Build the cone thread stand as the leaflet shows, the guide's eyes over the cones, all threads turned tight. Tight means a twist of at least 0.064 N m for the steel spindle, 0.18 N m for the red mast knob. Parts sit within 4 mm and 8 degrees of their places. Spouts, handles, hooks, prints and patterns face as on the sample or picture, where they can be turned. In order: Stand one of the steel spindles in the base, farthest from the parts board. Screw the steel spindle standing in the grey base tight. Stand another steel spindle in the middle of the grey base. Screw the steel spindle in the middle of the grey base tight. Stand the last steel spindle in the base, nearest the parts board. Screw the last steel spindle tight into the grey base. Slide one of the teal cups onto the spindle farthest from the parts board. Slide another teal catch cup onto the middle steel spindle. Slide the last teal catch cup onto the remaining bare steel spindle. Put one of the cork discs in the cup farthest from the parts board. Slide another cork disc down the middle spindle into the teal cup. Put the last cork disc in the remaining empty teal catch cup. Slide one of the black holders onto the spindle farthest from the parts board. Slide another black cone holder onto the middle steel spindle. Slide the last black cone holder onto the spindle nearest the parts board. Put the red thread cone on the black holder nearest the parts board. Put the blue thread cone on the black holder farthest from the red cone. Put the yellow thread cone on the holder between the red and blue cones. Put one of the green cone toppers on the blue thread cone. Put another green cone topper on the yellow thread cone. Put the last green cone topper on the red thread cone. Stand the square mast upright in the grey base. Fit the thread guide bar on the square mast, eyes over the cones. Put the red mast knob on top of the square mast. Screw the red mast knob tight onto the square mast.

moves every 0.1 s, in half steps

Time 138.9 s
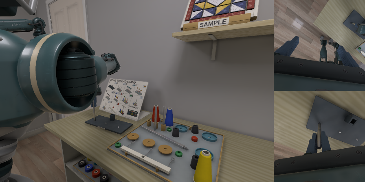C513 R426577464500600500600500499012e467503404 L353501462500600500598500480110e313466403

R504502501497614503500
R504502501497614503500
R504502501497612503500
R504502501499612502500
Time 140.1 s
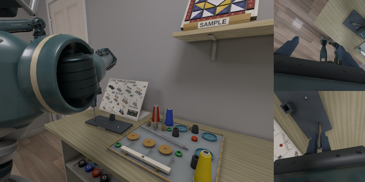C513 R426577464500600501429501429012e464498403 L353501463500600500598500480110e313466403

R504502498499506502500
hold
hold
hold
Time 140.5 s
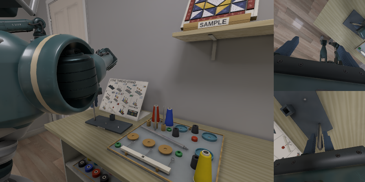C513 R426577464500600500427500431022e464498403 L354501462500600500598500480110e313466403

hold
hold
hold
R500500500500454500500
R500500500502408501500
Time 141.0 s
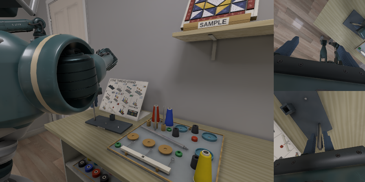C513 R426577464500600500437500423022e464499403 L353501462500600500598500480110e313466403

R500500500502390501500
R500500500503388500500
R502500501503388500500
R500500500503388500500e503506503
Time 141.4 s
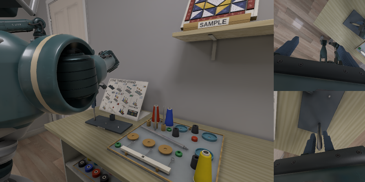C513 R426577464499600500514500401022e466501403 L353501462500600500598500480110e313466403

R500500500501388498500
R500500500503388500500
R500500500502390501500
R500500500503390500500
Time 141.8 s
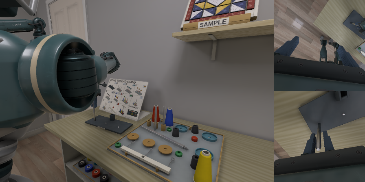C513 R426577464499600500582501443022e467503403 L353501462500600500598500480110e313466403

R500500500503388500500
R500500500501388498500
R502500501501388498500
R500500500503388500500
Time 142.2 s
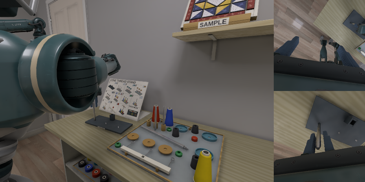C513 R426577464500600500597500523022e468504404 L353501462500600500598500480110e313466403

R500500500502390501500
R500500500500390500500e498502499
R500500500503388500500
R500500500503388500500
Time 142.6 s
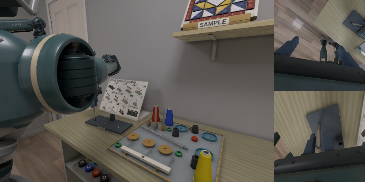C513 R426577464500600500549500587022e468505404 L353501462500600500598500480110e313466403

R500502500502388501500
R499500502500388500500
R500500500501388498500
R500500500503388500500
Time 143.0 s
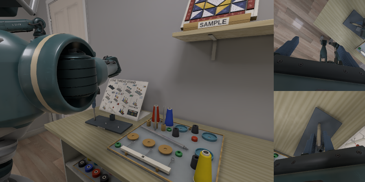C513 R426577464500600500468500595022e469507404 L353501462500600500598500480110e313466403

R500500500502390501500
R500500500503390500500
R500500500503388500500
R500500500501396498500
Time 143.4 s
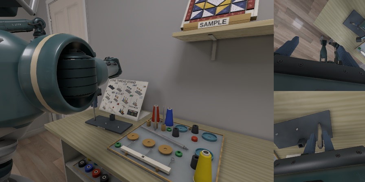C513 R426577464499600500409499541022e470508404 L353501462500600500598500480110e313466403

R502500501500434500500
R500500500500476500500
hold
R500500500500500500478
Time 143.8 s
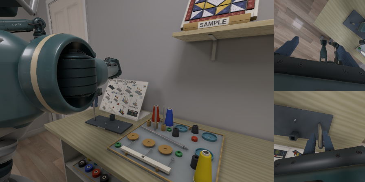C513 R426577464499600500401499513022e469509404 L353501462500600500598500480110e313466403

hold
hold
hold
R504500498500510500500
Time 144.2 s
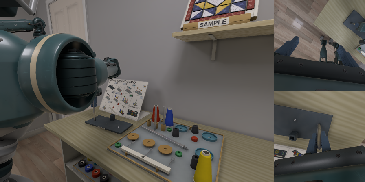C513 R426577464500600500401500512012e469509404 L353501462500600500598500480110e313466403

R504500498499548502500
R504500498499588502500e504490498 Le502500501
R504500498499608502500
R503500500499612502500
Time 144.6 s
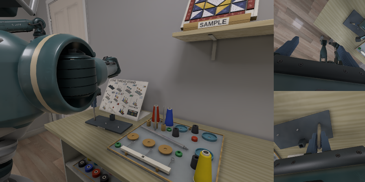C513 R426577464500600500421500561012e468507404 L353501463500600500598500480110e313466403

R503500500499614502500
R503500500499614502500
R503500500499614502500
R503500500499614502500
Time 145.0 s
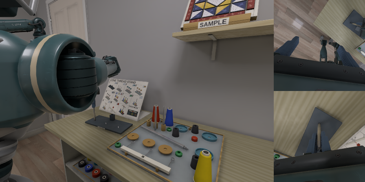C513 R426577464501600500492500600012e468506404 L353501462500600500598500480110e313466403

R503500500499614502500
R503502500499614502500
R503502500499614502500
R503502500499614502500e501490498
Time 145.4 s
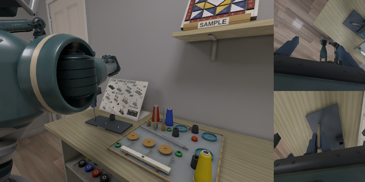C513 R426577464501600500568499573012e468506404 L353501462500600500598500480110e313466403

R504502501499614502500
R504502501497614503500
R504502501497614503500
R504502501497614503500
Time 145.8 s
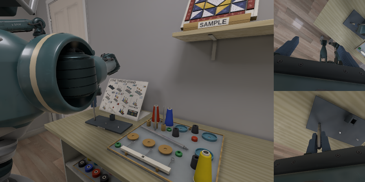C513 R426577464501600500600499499012e467504404 L353501462500600500598500480110e313466403

R504502501497614503500
R504502501497614503500
R504502501497614503500e496488499
R504502501497614503500
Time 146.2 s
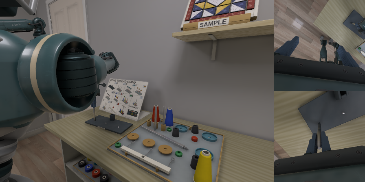C513 R426577464501600500567500426012e466502404 L353501462500600500598500480110e313466403

R504502501499614502500
R504502501499614502500
R506502500499614502500
R506502500499614502500
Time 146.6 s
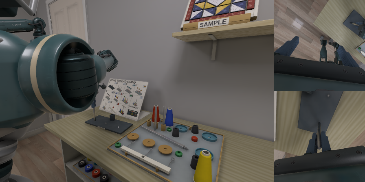C513 R426577464500600500491500400012e465500403 L353501462500600500598500480110e313466403

R506502500499614502500
R503502500497606500510
R502502501497568500500
R500502503497528500500
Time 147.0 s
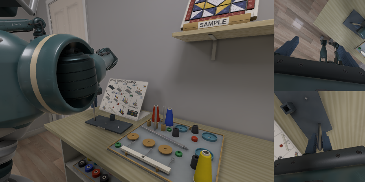C513 R426577464500600501429500429021e464498403 L353501462500600500598500480110e313466403

hold
hold
hold
hold
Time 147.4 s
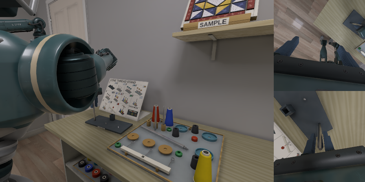C513 R426577464500600500427500431022e464499403 L353501462500600500598500480110e313466403

R500500500502454501500
R500500500503408500500
R501500498503390500500
R500502500500388500500
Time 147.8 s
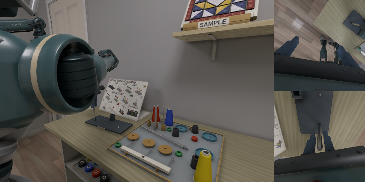C513 R426577464499600500483500401022e465500403 L353501462500600500598500480110e313466403

R500500500500388500500
R500500500503388500500
R500500500503388500500
R500500500503388500500
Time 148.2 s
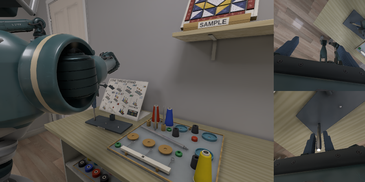C513 R426577464500600500562500421022e467502403 L353501462500600500598500480110e313466403

R500500500503388500500
R500500500503388500500
R500500500500388500500
R500500500500388500500
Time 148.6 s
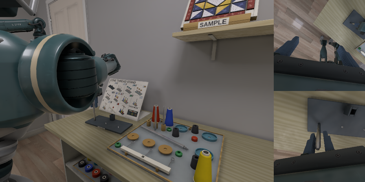C513 R426577464500600500600500493022e468504404 L353501462500600500598500480110e313466403

R500500500503388500500e502500501
R502500501503388500500
R500498500503388500500
R500500500502388501500
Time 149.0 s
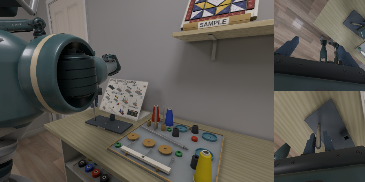C513 R426577464499600500572500569022e468505404 L353501462500600500598500480110e313466403

R500500500500388500500
R500502500501396498500
R500500500503434500500
R500500500502476501500
